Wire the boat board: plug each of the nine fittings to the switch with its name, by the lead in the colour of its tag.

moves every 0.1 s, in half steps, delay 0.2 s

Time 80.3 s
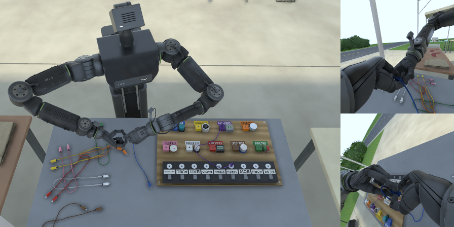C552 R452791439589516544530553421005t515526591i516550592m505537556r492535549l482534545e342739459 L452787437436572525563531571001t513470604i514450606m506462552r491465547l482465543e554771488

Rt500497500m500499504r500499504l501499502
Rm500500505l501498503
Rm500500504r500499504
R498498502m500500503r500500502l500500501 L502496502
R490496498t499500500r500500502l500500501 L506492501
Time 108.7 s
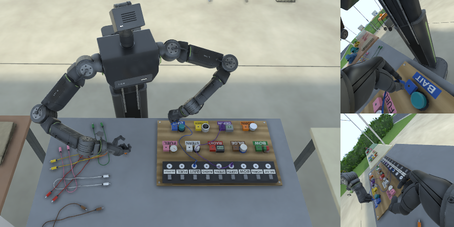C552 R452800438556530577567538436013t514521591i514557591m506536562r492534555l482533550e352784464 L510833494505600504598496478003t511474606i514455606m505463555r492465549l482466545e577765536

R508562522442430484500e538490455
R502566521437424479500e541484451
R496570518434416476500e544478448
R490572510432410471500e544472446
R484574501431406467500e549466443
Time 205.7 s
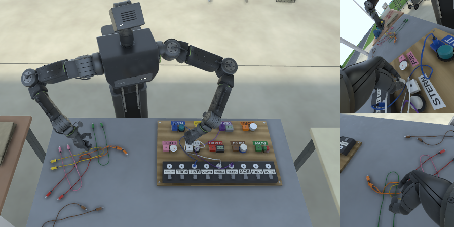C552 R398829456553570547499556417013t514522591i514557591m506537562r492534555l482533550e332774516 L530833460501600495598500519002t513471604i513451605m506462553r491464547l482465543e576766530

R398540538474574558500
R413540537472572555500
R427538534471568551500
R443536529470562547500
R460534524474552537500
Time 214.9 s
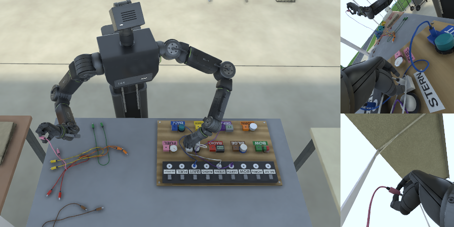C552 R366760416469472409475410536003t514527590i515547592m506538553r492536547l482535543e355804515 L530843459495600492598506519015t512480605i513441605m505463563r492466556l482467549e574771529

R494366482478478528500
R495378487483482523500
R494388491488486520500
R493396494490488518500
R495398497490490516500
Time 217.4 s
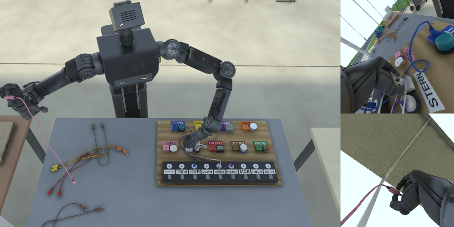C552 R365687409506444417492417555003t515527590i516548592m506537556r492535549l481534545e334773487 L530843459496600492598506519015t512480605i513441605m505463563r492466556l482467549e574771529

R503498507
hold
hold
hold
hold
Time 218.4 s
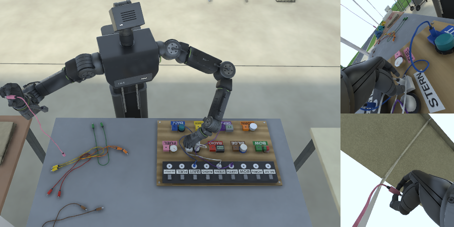C552 R365687410506444417492417555003t515527590i516548592m506537556r492535549l481534545e334773487 L530843459496600492598506519015t512480605i513441605m505463563r492466556l482467549e574771529

hold
hold
hold
hold
hold
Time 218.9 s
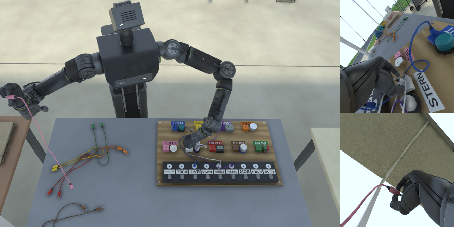C552 R365687410506444417492417555003t515527590i516548592m506537556r492535549l481534545e334773487 L530843459496600492598506519015t512480605i513441605m505463563r492466556l482467549e574771529

hold
hold
hold
hold
hold
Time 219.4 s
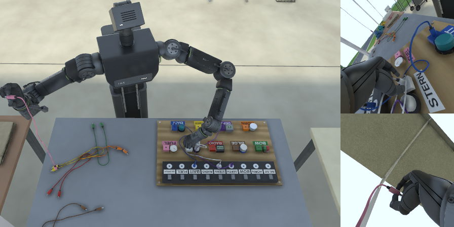C552 R365687410506444417492417555003t515527590i516548592m506537556r492535549l481534545e334773487 L530843459496600492598506519015t512480605i513441605m505463563r492466556l482467549e574771529

hold
hold
hold
hold
hold
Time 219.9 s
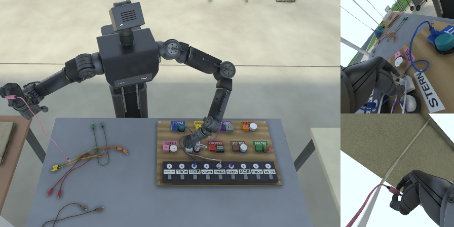C552 R365687410506444417492417555003t515527590i516548592m506537556r492535549l481534545e334773487 L530843459496600492598506519015t512480605i513441605m505463563r492466556l482467549e574771529

R510500502
R522500503
R534500503e496482491
R542502503e494478491
R550504504
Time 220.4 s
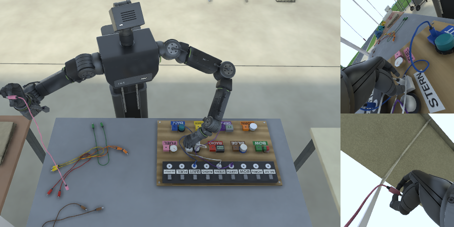C552 R367687410506444417492417555003t515527590i516548592m506537556r492535549l481534545e334773486 L530843459496600492598506519015t512480605i513441605m505463563r492466556l482467549e574771529

R554508503
R558512504
R561518503
R561524503e494464482
R563530503e494458480
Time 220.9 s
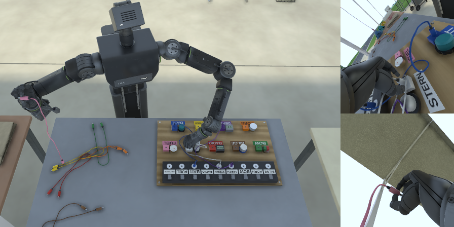C552 R377689410506444417492417555003t515527590i516548592m506537556r492535549l481534545e333768484 L530843459496600492598506519015t512480605i513441605m505463563r492466556l482467549e574771529

R560536505e494454480
R558544504e496454479 L500496502
R554558503e503478478 L500488502
R550574504i500496498e517528479 L500476500
R549600508t501505499i500495498l501500500e529578488 L495452495
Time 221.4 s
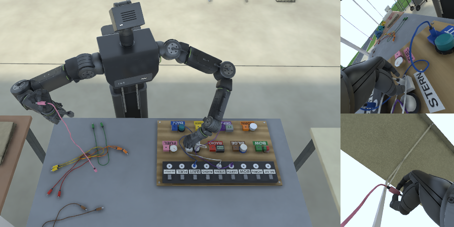C552 R389696410506444417492417555003t515527590i516548592m506537556r492535549l481534545e332761480 L530843459496600492598506519015t512480605i513441605m505463563r492466556l482467549e574771529

R553624511t501505498m500501499r500501499e541614500 L488428489499498504500
R557638518t501506498i501494497m500501498l500501499e551624511 L477404481498488512500
R563646523502498502500t501507497r500501498e561630523 L467390473497476522500
R572644527505498505500i501493496m500500498l500501498e560622533 L454386464497462532500
R581642531513496507500 L445386458500452541500
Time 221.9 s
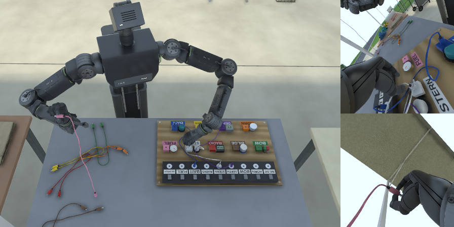C552 R399718411505444417492417555003t515527590i515547592m506538554r492536549l482535544e338774478 L528831457493599491597509523015t513480605i513441605m505463563r492466556l482467549e575767530

R590636531520496510500t501507497 L435392452505444546500
R595630532526494512500 L429398448512440550500
R597622533532494513500 L424408445522440552500
R598612531532492513500 L424416445530442553500e496492462
R598604529532492511500 L421424447538446555500
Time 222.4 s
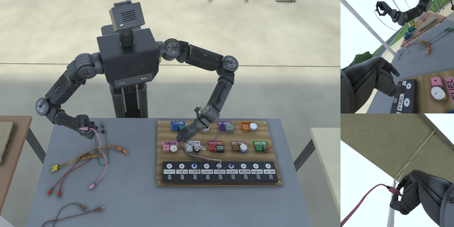C552 R416745417509454412495411546003t515527590i515547592m506537553r492536547l482535543e348794485 L516810447470595488578532554015t513480605i513441605m505463563r492466556l482467549e576764531

R599598527532492511500 L423430447541452556500
R597590524529492508500 L423436449546458561500
R595584522527492508500 L425442449550462566500
R592578519523492505500 L426450454551468570500
R588572517520494502500 L427456456548474571500
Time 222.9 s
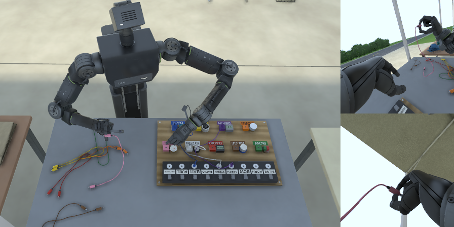C552 R435766422516474405500403526003t515527590i515547592m506537553r492536547l482535543e359805491 L500795437439579496541535584015t513480605i513441605m505463563r492466556l482467549e575763522

R585564514518496500500 L431464461546478575500
R580556511515496497500 L432470465541482578500
R573546505511498496500 L436478472535484577500
R563538501509498496500 L441482479529486574500
R549526498505498495500 L452488486524488562500
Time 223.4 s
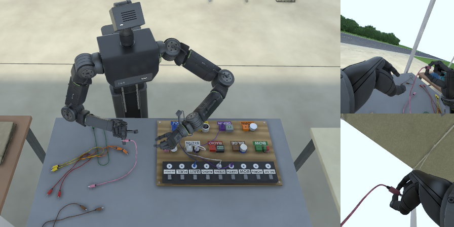C552 R452779425518486403499401514003t515527590i515547592m506537553r492536547l482535543e373814494 L485786428408540503512519597015t513480605i513441605m505463563r492466556l482467549e569770512

R538516496 L460494494516490548500
R524508495503498496500t501506498i501494497 L470496498510492531500
R513504495t501504499i501496498 L480498500
R507502497t501503499i501497498m500500501r500500501l500499501 L487498501
Rt500503499m500500502l500499502
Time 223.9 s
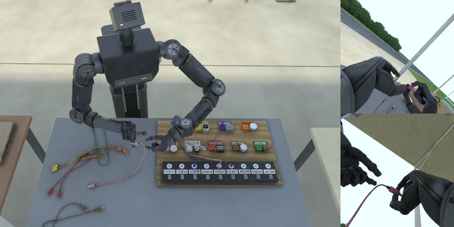C552 R461784424519489402497401511003t515527590i515547592m506537553r492536547l482535543e383817493 L477783425400505500500508600015t513480605i513441605m505463563r492466556l482467549e560786511

Rr500499502
Rm500500502
hold
hold
hold
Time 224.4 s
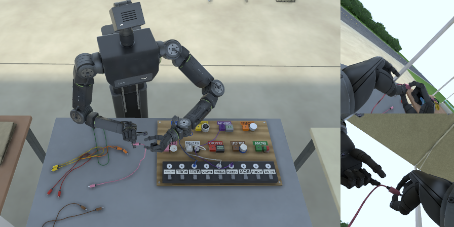C552 R462784423519490402496401510003t515526591i516548591m506537555r492535549l482534545e384817493 L476783425400504499499508600015t513480605i513441605m505463563r492466556l482467549e559787511

R498498502
R496498499
hold
hold
hold
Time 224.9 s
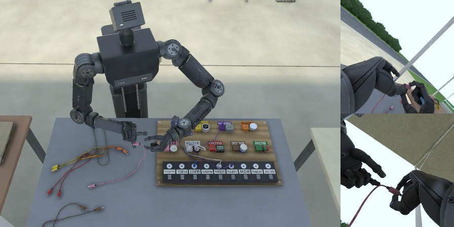C552 R462784423519490402496401510003t515526591i516548591m506537556r492535549l482534545e384817493 L476783425400504499499508600015t513480605i513441605m505463563r492466556l482467549e559787511

hold
L491504502500500502500
L483508503499500504500
L473512502499500506500
L467512503
L462510504499500504500
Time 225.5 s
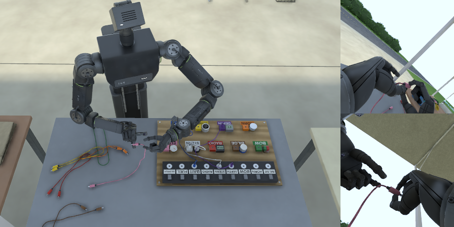C552 R462784423519490402496401510003t515526591i516548591m506537556r492535549l482534545e384817493 L474784425400502499499508600015t513480605i513441605m505463563r492466556l482467549e559788511

L462506504
L467502503
L473500502
L481500502
L485498503
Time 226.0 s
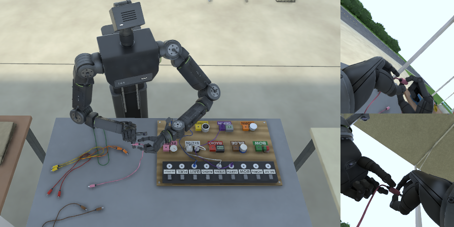C552 R461784423519490402496401510003t515526591i516548591m506537556r492535549l482534545e384817493 L468786425400500499499508600015t513480605i513441605m505463562r492466556l482467549e555792510

hold
hold
hold
L498500502
hold
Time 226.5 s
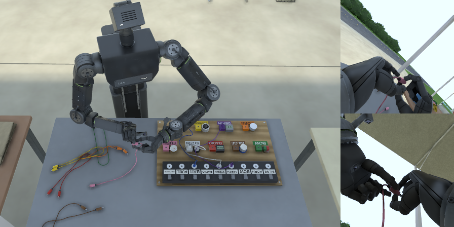C552 R461784423519490402496401510003t515526591i516548591m506537556r492535549l482534545e384817493 L466786425400500499499508600015t513480605i513441605m505463562r492466556l482467549e554792508

Rt501504498i500497499l501500501
hold
hold
hold
hold
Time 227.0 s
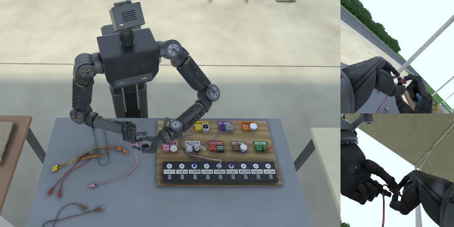C552 R461784423519490402496401510003t515527590i515548592m506537556r492535550l482534545e384817493 L466786425400500499499508600015t513480605i513441605m505463562r492466556l482467549e554792508

hold
hold
L499496504t500497500i500503500
Lt500494500i500505500
Li500505500
Lt500495500i500506500
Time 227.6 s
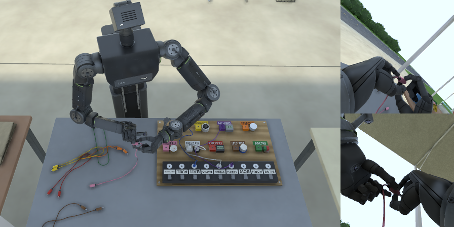C552 R461784423519490402496401510003t515527590i515548592m506537556r492535550l482534545e384817493 L466786425400500499499508600015t513480605i513442605m505463562r492466556l482467549e554792508

Lt500495500i500506500
L498498502t500495500i500506500
Lt500495500i501506500
Lt500498499i501503499
Lt501492498i502509497m500500499r500500499
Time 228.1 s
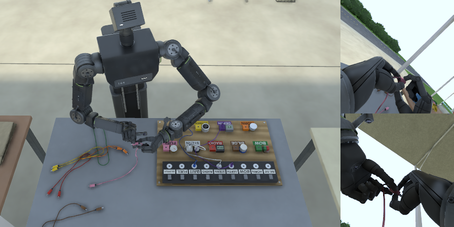C552 R461784423519490402496401510003t516527590i515548592m506537556r492535550l482534545e384817493 L466785426400500499499508600003t513472605i513449606m505463562r492466556l482467549e554792508

Lt501487496i502514495m500500497r500500497l500500498
Lt501485496i502516495l501500498
Lt501486495m500500497
Lm500500497r500500498l501499498
Rt500504499i501495498 Lr500500498l500500498
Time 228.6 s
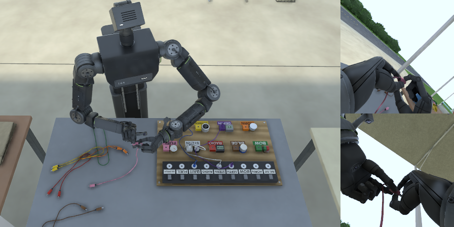C552 R461784423519490402496401510003t516527590i515548592m506537556r492535550l482534545e384817493 L466785425400500499499508600001t512471605i513451606m505463560r492466554l482467548e554792508

Rt500505498l500500499 Lt502486495m500500497r500500498
Ri501494497m500500499r500501499 Lt501490497i502512496r500500498l500500498
Rt500506498i501493497m500500498r500501498l500500498 Lt501493498i502509497m500500498r500500498
Rt500507497 Lr500499498
Rm500500498l500501499 Lr500499499
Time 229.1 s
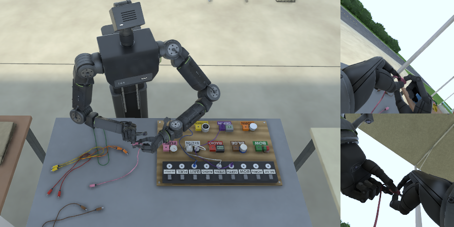C552 R461784423519490402496401510003t515527590i515548592m506537555r492535549l482534545e384817493 L466785425400500499499508600001t512471605i513451606m505463556r492467551l482466546e554792508

Rt500505498i501494497 Lt501492498i501509497r500498500
Rt500502499i500498499m500500501l500500501
Rt500499500i500501500m500500501r500500501 Lt501491498i501510497m500500501
Rt500498500i500501500
Rt500498500i500502500
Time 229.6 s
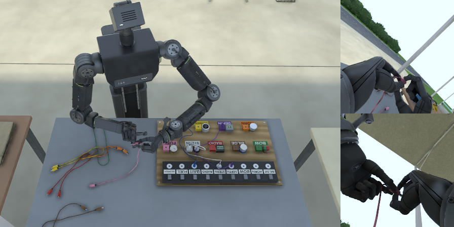C552 R461784423519490402496401510003t515527590i515548592m506537553r492536548l482535544e384817493 L466785425400500499499508600002t512471605i513451606m505463555r492465549l482466545e554792508

Rt500497500i500502499 Lm500500499r500500499
Rt500494501i499507499m500500501 Lt501492498i502509497m500500499
Rt500496500i499507499m500499504r500500502l500500501
Rm500500505r500497503l501498503 Lm500500501r500500501l500500501
Rm500500505r500498504
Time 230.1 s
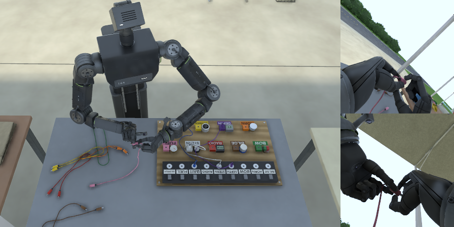C552 R461784423519490402496401510009t515523590i515552591m506537554r492536549l482534544e384817493 L466785426400500499499508600001t512471605i513451606m505463555r492465549l482466544e554792508

R499498504t499500500m499500505r500499502l500499503
R498500510r500500502
R494502519r500500502
R481508533502500500500m500500501l500500501
R464518544508500502500r500500502l501500501
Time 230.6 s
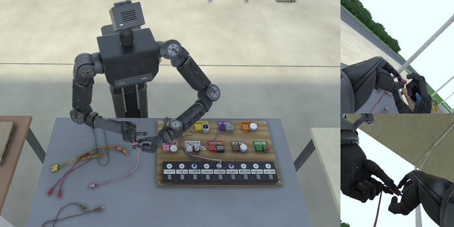C552 R461784423519490402496401510013t514521590i514558591m505537562r492534553l482533548e384817493 L466785425400500499499508600002t512471605i514452606m505463556r492465550l482466545e554792508

R433540537530498504500l501500502
R406562521554496505500e407474581
R387580501572496507500e395458580
R382588486582494509500
R389588475581494511500
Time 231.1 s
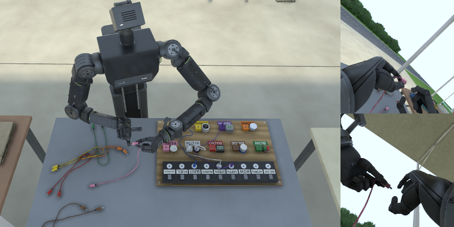C552 R453790429520503402499400497013t514521590i514558591m505537562r492534555l482533550e374815501 L466785426400500499499508600002t512471605i514452606m505463556r492465550l482466545e554792508

R398584470578494510500
R407580466573494511500e409432485
R413578465571494511500e413424459
R416578462571494511500e415414437
R416580460571494511500e420404422
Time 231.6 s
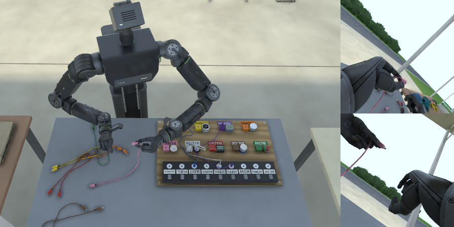C552 R431809424522553418507415447013t514521590i514558591m505537562r492534555l482533550e353803509 L466785425400500499499508600002t512471605i514452606m505463556r492465550l482466545e554792508

R419582458573494513500
R419584456573492513500
R423584457573492513500
R429582460569494510500 Lt501491497i500507498
R438574464563494509500
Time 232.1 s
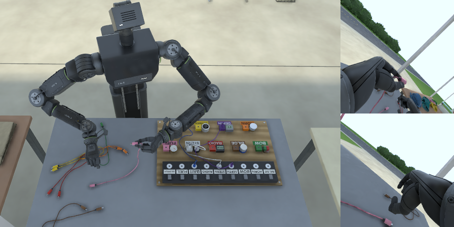C552 R416827417520586454517451415013t514521590i514558591m505537562r492534555l482533550e339785494 L466785425400500499499508600002t512471605i514452606m505463556r492465550l482466545e554792508

R449566471556496508500
R464552478546496506500
R477542485534496503500 Lt501493498i502509497
R488528491
R495518497510498502500
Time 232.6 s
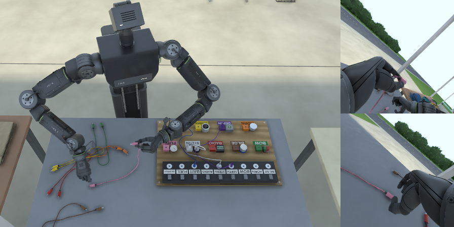C552 R404842411514599491523488403013t514521590i514558591m505537562r492534555l482533550e337774480 L466785425400500499499508600001t512470605i513450606m505463556r492465550l482466545e554792508

R498510500
hold
hold
hold
R502498502
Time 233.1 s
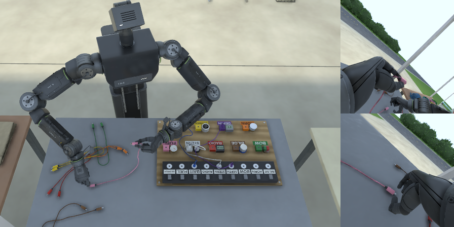C552 R402847409513599503525499403013t514521590i514558591m505537562r492534555l482533550e338775477 L466785425400500499499508600001t512471605i514451606m505463556r492465550l482466545e554792508

hold
hold
hold
R504498503
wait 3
R506506493502502500500
R507516485
R508528479
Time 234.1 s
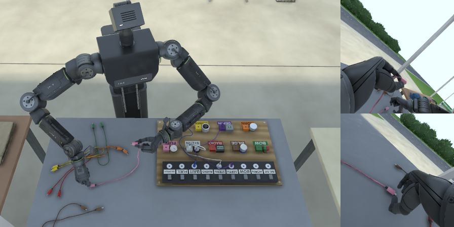C552 R402847409513599503525499403013t514521590i514558591m505537562r492534555l482533550e338775477 L466785425400500499499508600001t512471605i514451606m505463556r492465550l482466545e554792508

R508536479
R507538485
R506534493
R503528496
R502520500
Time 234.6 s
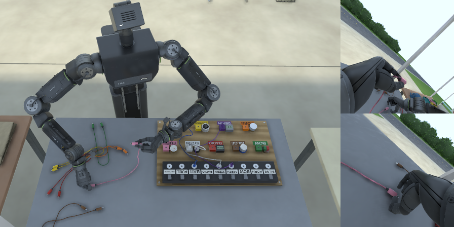C552 R404853406513599504524501403013t514521590i514558591m505537562r492534555l482533550e342781476 L466785425400500499499508600001t512471605i514451606m505463556r492465550l482466545e554792508

R500514500
R500510502
hold
hold
Ri500499501
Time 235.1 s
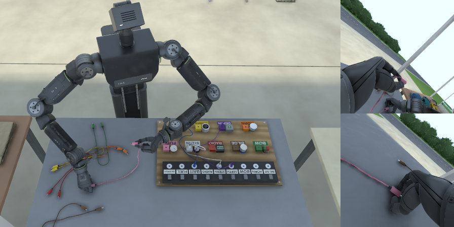C552 R404857405513599504524500403013t514521590i514558591m505537562r492534555l482533550e344784476 L466785425400500499499508600001t512471605i514451606m505463556r492465550l482466545e554792508

Rt500500501
hold
hold
R502502502
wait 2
R502498502
R502494502
R500494502i500501501
R498494502
R498500502i500500499
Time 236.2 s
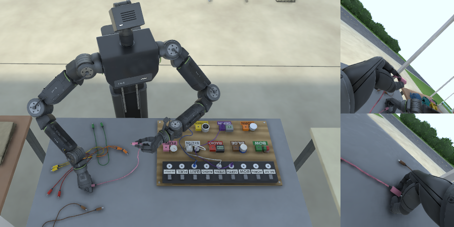C552 R404857405512599504524501403013t514521591i514557592m505537562r492534555l482533550e344784476 L466785425400500499499508600001t512471605i514451606m505463556r492465550l482466545e554792508

R498504502i500500499
hold
hold
hold
Rt500503500i500497500
Rt500505500i500495500
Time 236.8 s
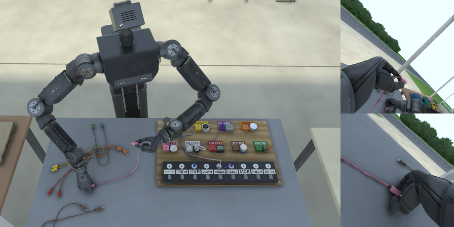C552 R403857405512599504524501403013t514521590i514557591m505537562r492534555l482533550e344784476 L466785426400500499499508600001t512471605i514451606m505463556r492465550l482466545e554792508

hold
Ri500495500
Ri500495500
Rt500501500
Rt500502500i500495500
Rt500498500i500499500
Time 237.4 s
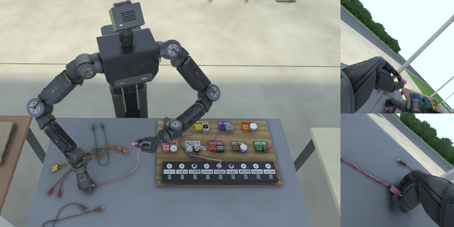C552 R403857405512599504524500403005t514526590i515551591m505537562r492534555l482533550e344784476 L466785425400500499499508600001t512471605i514451606m505463556r492465550l482466545e554792508

Rt500501499i500498499m500500499l500500499
Rt501504498i501496498m500500497r500500498l500500498
R502498502t501506497i501495497 L504498503
R502488502t501505498m500500497r500500497l501500498 L514498503497502493500
R503474505t501506498i501494498m500500497l501500498 L528498502493506484500e524468495
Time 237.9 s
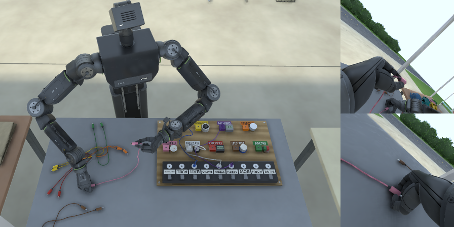C552 R403857405512599504524500403004t514526590i515549591m505537561r492534555l482533550e344784476 L466785425400500499499508600001t512471605i514451606m505463556r492465550l482466545e554792508

R507446506r500500498 L551504502485514466500e540446494
R514420511502500498500m500500497r500500498l500500498 L571510503476520448500e548432496
R528392520505500495500t500507498i501494497r500500498l500500498 L589518504466528436500e545434499
R544378534512502490500m500500497r500500498 L599526504460532428500
R558376545527504477500 L603534505458536428500
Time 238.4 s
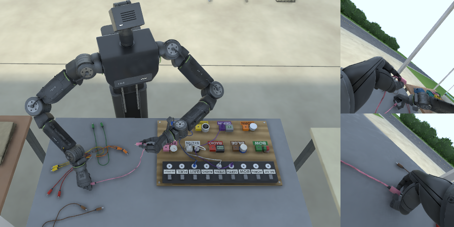C552 R404851405513599504524501403002t515527590i516548591m505537557r492533552l483533547e342780476 L472787426401515504506514599001t512471605i514451606m505463556r492465550l482466545e559785508

R569384551544506464500m500500498r499500498l500500498 L603540505456540427500t501492498i501509497
R576398557557508453500 L601548507456544429500
R579410560564510448500 L596554508455548431500t501490497i501511496m500500499r500500499
R585422563569512445500m500501499r500501499l500501499 L593562507457550432500t501489496l500499499
R588430566571514445500 L590568509459552432500t502487496i502512496m500500498r500500498l500499498e502474480
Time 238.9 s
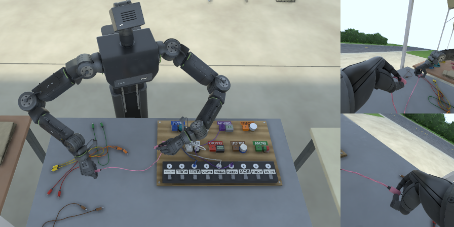C552 R415828414528593522521516404002t514528590i515548591m505537554r492533549l482533544e339771473 L492795427423562515540530587001t512471605i514451606m505463556r492465550l482466545e565776508

R594438569573516446500 L584580509463556433500t502486496i502513496m500500498e498478479
R597442572574516448500 L580590511465556433500t502485496i502515495r500499498e495484476
R604448577576516451500 L567604510470554437500m500499498e488496477
R612452581575516452500t502506498r500501499l500501499 L553610509475550442500t502486495l500500499e485504476
R614456579572514460500 L535600507483538456500t502487496i503514495
